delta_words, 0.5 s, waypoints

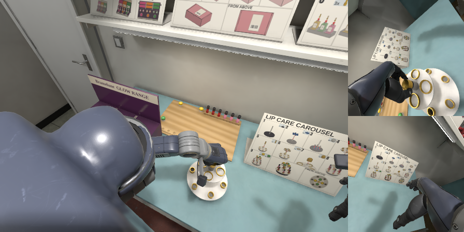R 419 411 112, 0 100 0, 77 0 63, 96, tips 15 -12 123, 21 106 124, 4 106 125, -13 107 122, -28 104 102. L 164 588 292, 2 98 20, -100 4 -7, 12, tips 15 -28 124, 15 -66 125, 6 -45 63, -10 -43 56, -22 -42 51. Base. Head 51 46. Camera 788, 0 72 70, 100 0 0

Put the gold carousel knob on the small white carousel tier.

R right 0 tipaway 0 L left 1 down 2 cw 14 close 12t501482495i503519494m500500500r499501500l500500500 B500500500
